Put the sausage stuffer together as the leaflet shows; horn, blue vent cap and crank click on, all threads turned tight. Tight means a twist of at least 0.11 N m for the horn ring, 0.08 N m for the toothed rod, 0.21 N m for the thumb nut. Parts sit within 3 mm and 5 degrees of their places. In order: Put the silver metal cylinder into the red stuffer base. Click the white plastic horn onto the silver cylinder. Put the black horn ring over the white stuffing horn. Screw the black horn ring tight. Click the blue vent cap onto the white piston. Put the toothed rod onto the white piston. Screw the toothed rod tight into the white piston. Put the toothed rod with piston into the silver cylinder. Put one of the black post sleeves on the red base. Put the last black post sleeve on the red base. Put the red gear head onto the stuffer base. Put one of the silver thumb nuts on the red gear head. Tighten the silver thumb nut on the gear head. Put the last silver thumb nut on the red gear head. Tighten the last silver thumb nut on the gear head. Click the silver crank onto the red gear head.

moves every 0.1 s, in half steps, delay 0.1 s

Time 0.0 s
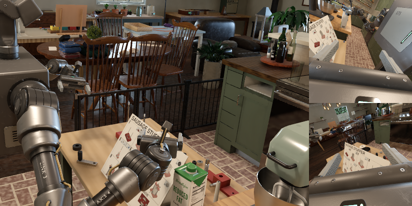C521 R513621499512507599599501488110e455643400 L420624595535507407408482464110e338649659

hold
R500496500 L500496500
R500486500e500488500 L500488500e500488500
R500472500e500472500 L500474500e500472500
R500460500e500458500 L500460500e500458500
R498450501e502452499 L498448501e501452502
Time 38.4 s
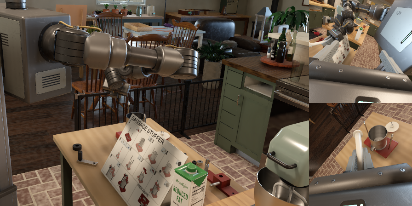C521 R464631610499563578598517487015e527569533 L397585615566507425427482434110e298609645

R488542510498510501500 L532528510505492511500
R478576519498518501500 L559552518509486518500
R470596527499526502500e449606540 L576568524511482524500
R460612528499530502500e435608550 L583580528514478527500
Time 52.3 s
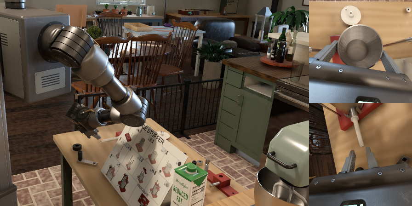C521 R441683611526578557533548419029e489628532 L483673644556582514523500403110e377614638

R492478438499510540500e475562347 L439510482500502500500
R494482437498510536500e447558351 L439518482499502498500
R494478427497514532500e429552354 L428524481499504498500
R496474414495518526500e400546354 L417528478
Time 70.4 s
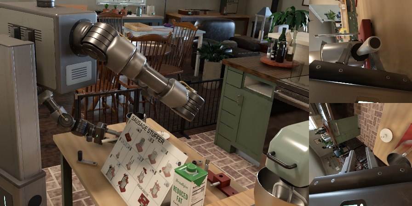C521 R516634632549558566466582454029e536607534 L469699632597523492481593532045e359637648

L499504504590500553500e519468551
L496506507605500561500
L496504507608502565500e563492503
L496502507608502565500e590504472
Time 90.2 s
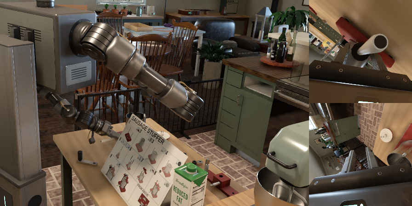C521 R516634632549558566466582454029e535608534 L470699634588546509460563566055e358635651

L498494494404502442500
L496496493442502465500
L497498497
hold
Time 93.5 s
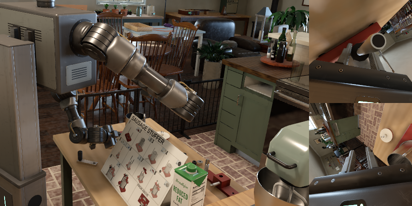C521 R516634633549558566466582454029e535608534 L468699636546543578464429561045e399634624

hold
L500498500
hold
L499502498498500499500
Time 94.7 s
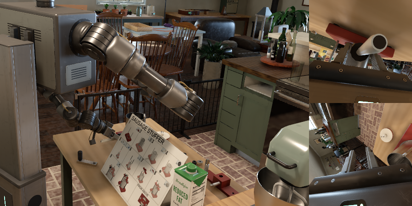C521 R516634632549558566466582454029e535608534 L469700635580556523452537580055e362635651

L502494491389502434500
L500492494391504434500
L496494495422504454500
L497498497462502476500
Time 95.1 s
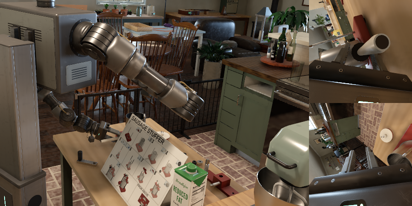C521 R516634633549558566466582454029e535608534 L470698633597522492482593531055e358639644

hold
L500500500
hold
L498500501501500502460
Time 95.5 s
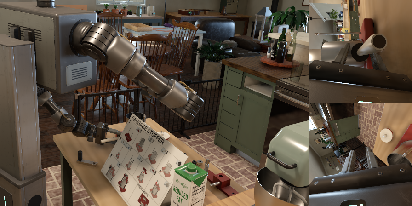C521 R516634632549558566466582454029e535608534 L470698633598515490487597522055e358640642

L499500498501500502460
L500498500500500500460
L500498500500500500490
L500498500500500500490
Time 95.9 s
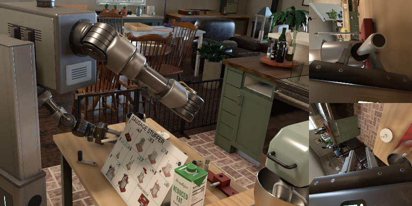C521 R516634632549558566466582454029e535608534 L470698633598515490487597522045e358640642

L500498500500500500490e509496510
Le514494513
L500500500505500503500
L500500500522500512500
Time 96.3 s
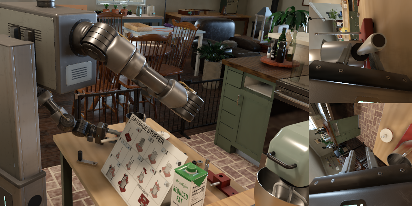C521 R516634632549558566466582454029e535608534 L470698633598516490487597522045e359639644

L501502502545500527500
L501506502573500544500e506468557
L499506504593500556500
L495506506606500563500e547480526
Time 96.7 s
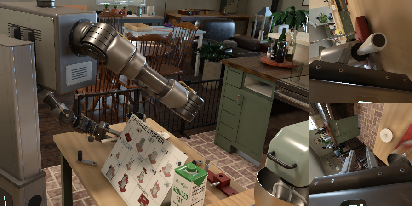C521 R516634632549558566466582454029e535608534 L470699633593537500468579553045e360634653

L494504508608502565500
L494504508611502566500e598502465
L494502508609500566500e628504438
L493502506609500566500e653496410
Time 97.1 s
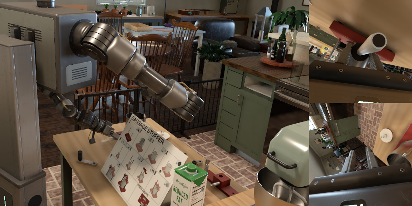C521 R516634632549558566466582454029e535608534 L469700635571560537449508586045e377633648

L496500507604500566500e642500380
L497498505588500554500
L499496504564500540500
L501496502535500521500
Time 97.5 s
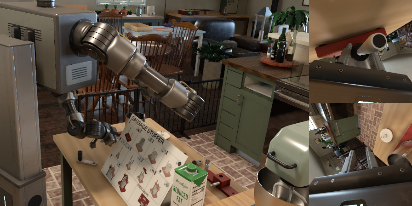C521 R516634632549558566466582454029e535608534 L468700636549547573459438567045e398633628

hold
L502498499502500501500
hold
L502500499500500500510
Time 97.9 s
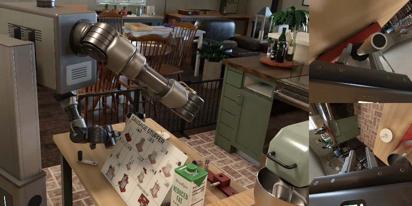C521 R516634632549558566466582454029e535608534 L468699636546543578464429561045e400633625

hold
L500500500
hold
hold
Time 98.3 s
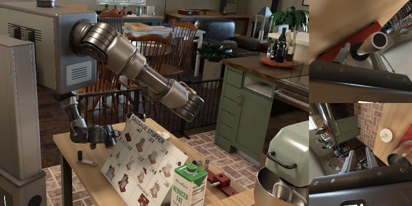C521 R516634632549558566466582454029e535608534 L468699636546543578464429561055e400633625

L500504500475500484500
L501508496437500462500
L503506495407500444500e377510621
L505498496393500433500
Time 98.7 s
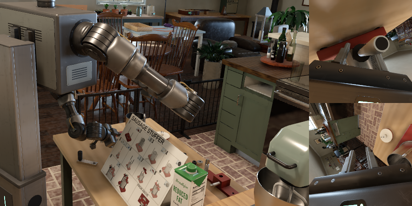C521 R516634632549558566466582454029e535608534 L468701635555557561453461579055e389635637

L507494496390500430500e346502592
L506492492391502432500e365494566
L505494488391502434500e398492544
L503496489389502432500e423500516
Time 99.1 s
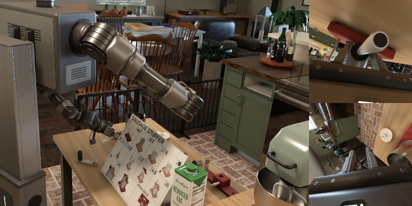C521 R516634632549558566466582454029e535608534 L470700635581554520453542578055e363635651

L502494491389502432500e454514484
L500492494389504432500
L496494495414504448500
L496498495455502473500
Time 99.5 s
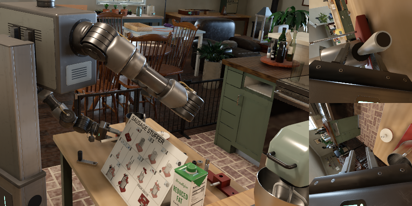C521 R516634633549558566466582454029e535608534 L470699634598519492484595528055e358639644

hold
hold
L498502501500500500500
L498500501
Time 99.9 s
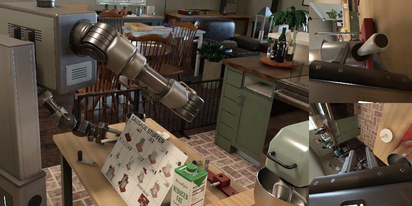C521 R516634632549558566466582454029e535608534 L470698633598515491487597522055e358640642

L498500501500500500460
L499500498500500500460
L499500498500500500460
L502500499500500500490
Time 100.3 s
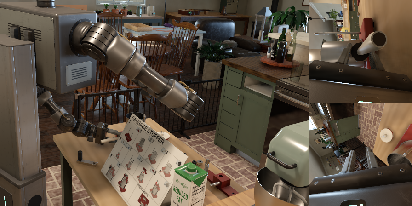C521 R516634632549558566466582454029e535608534 L470698633598515491487597522045e358640642

L500500500505500503490
L500500500521500515490
L501504502543500527500
L499506502573500544500e502470556
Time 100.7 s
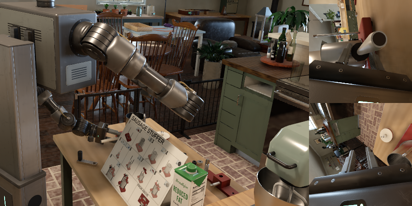C521 R516634632549558566466582454029e535608534 L470699633597524494479592535045e357638646

L497508505594500558500
L496506507606502565500
L496506509609502566500e566496491
L496504509608502565500e598504465
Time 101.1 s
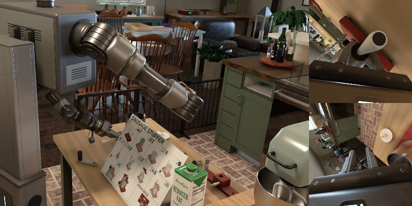C521 R516634632549558566466582454029e535608534 L469700635580556521452538579045e364635651

L496504507608500565500e628504440
L494504508609500566500
L495500506604500564500e649494390
L497498505586500554500
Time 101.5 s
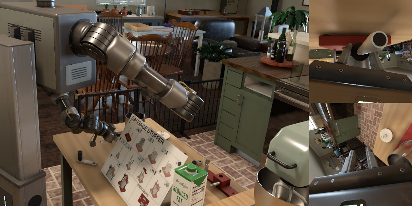C521 R516634632549558566466582454029e535608534 L468700636555554563453457577045e390635636

L499496504562500541500e576492416
L501496504533500522500
L501498502
hold
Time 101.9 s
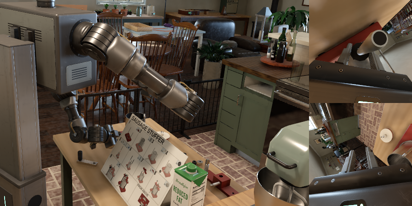C521 R516634632549558566466582454029e535608534 L468699636546544577464429561045e399634625

hold
L501500502502498499510
hold
hold
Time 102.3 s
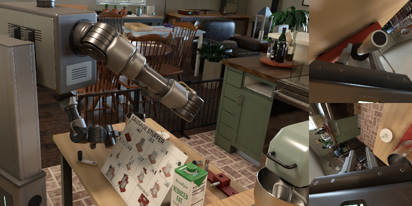C521 R516634632549558566466582454029e535608534 L468699637545543578464429561047e399634624

hold
L500500500499500498500
L499504496475500484500
L500508494437500462500e430504591
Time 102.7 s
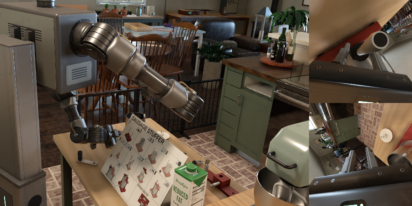C521 R516634632549558566466582454029e535608534 L468700636547545576462433563055e398634626

L503506495406500442500e377508623
L508498498393500433500
L507494496390502430500e341504592
L506492492390502430500e366494568
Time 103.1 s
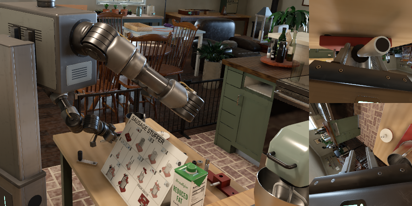C521 R516634633549558566466582454029e535608534 L469701636568561540448502585055e373636646

L505492488391502432500e398492544
L505494488389502432500e425500515
L504492493389504434500
L502492493389504434500
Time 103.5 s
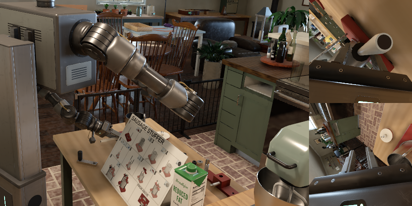C521 R516634632549558566466582454029e535608534 L470699634592539503466576556055e358636650

L499494496414502448500
L496496495454502472500
hold
L500498500
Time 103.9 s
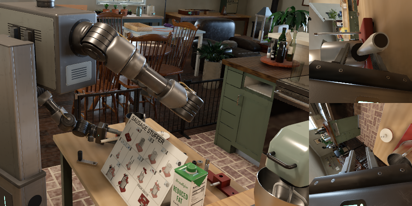C521 R516634632549558566466582454029e535608534 L470698633598515490487597522055e358640642

L501502502500500500500
hold
L500500500
L499500498500500500460
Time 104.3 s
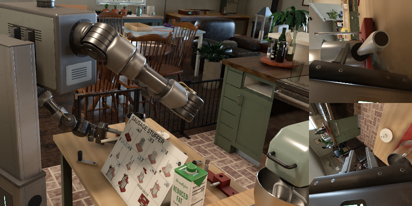C521 R516634632549558566466582454029e535608534 L470698633598515490487597522055e358640642

L499500498500500500460
L500500500500500500460
L500498500500500500460
L500498500505500503490
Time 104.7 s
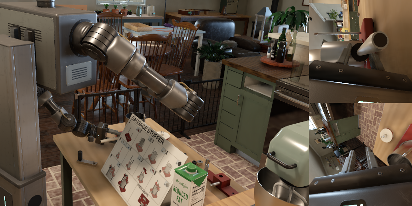C521 R516634632549558566466582454029e535608534 L470698633598515490487597522045e358640642

L500500500518500511490
L501502502538500522490
L499504502561500537500e500474550
L497506505578500546500
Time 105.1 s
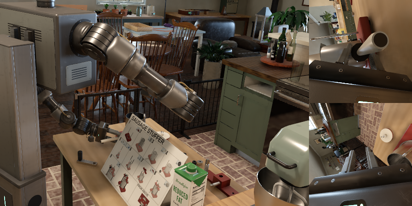C521 R516634632549558566466582454029e535608534 L470699633595530496474587543045e357637647

L497504505588500552500
L498504507591500555500e542490509
L497502505591500555500
L496500507588500552500e578504473
